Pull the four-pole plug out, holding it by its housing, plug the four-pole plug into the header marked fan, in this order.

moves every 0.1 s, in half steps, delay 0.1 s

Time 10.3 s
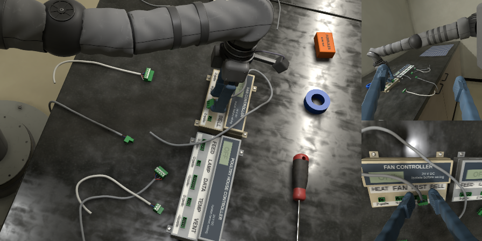C561 R536742391489599489494488401027e461671384 L421670494528507404411538477124e369741549

R497504497505496503500
R498506499
R498506501503498503500
R498508499
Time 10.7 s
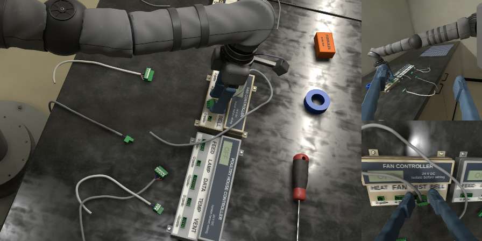C561 R536742391488599491496490401027e461671384 L421670494528507404411538477124e369741549

R498508501
hold
hold
hold
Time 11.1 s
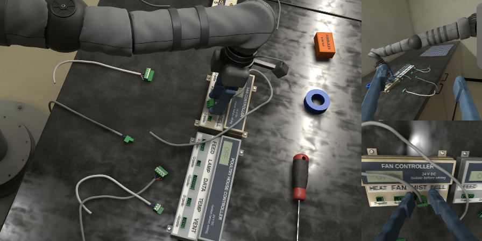C561 R536744391487599492496491400027e461672386 L421670494528507404411538477124e369741549

R500500500500500500473
hold
hold
hold
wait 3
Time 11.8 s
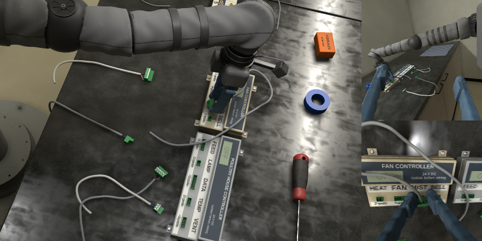C561 R536744391487599492496491400019e461672387 L421670494528507404411538477124e369741549

hold
R500496500499500498500
R500492500500500492500
R502488501500502485500
R501486502500502477500
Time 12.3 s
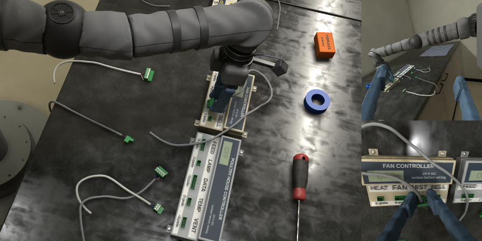C561 R536743391489599491496490401019e461672383 L421670494528507404411538477124e369741549

R502484508499504469500
R503484510500506463500
R504482513500506456500
R504484515499506454500
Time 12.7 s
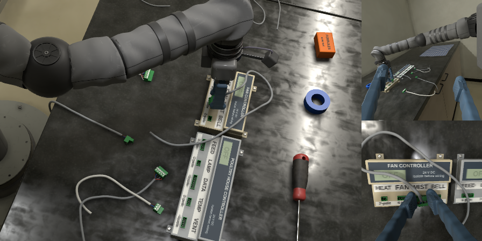C561 R536740392507599490491490401019e457673364 L421670494528507404411538477124e369741549

R505484517499506452500
R506486519499506452500e467514437
R506490521498506451500e472508446
R504494522498506451500e477498455
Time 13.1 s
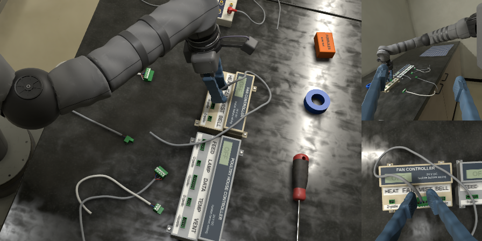C561 R537738394533594487485492401019e452677351 L421670494528507404411538477124e369741549

R504496522499506452500e481492464
R504496522499506452500e486484473
R504500520500506456500e493480483
R502502520499504461500e503452497
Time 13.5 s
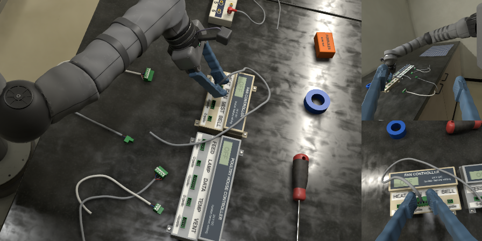C561 R538737398559579484479496402019e448675344 L421670494528507404411538477124e369741549

R501504516499504467500e515418515
R501504512500504471500e525388535
R501508504500504479500e523394545
R501514498501504487500e517428539
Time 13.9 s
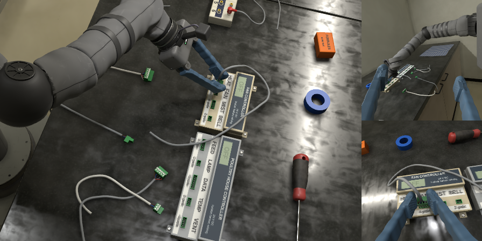C561 R539738401572568483477499403019e450665346 L421670494528507404411538477124e369741549

R501516496e512466526
hold
hold
hold
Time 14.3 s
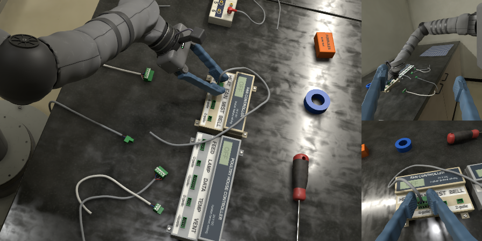C561 R539740401574565482476500403019e452656351 L421670494528507404411538477124e369741549

R500502500
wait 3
R498502501
R498504501
R498506501e502496508
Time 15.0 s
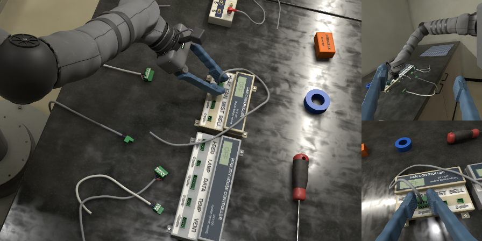C561 R539740401574565482476500403019e452656351 L421670494528507404411538477124e369741549

R498508501
R498510501
R498512501
Re505498509
